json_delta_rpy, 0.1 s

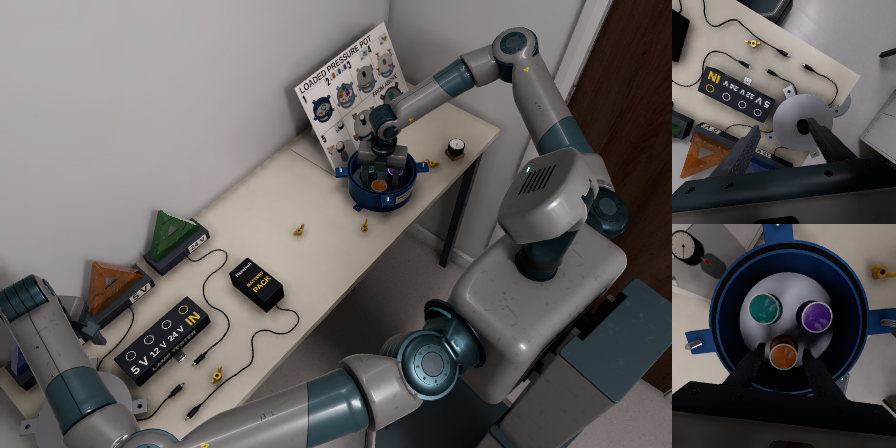R 592 -164 43, 0 0 -100, -76 -65 0, 69. L 521 684 202, 0 0 -100, -73 68 0, 88. Base. Camera -99 546 1189, 47 -37 -80, -63 -78 -1

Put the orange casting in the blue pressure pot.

{"right": {"position": {"x": 0.8, "y": -0.2, "z": 14.6}, "rotation": {"roll": -0.2, "pitch": 0.1, "yaw": 0.0}, "grip": 0.53}, "left": {"position": {"x": 1.0, "y": 14.8, "z": -13.5}, "rotation": {"roll": -0.1, "pitch": 0.1, "yaw": 0.8}, "grip": 0.53}}
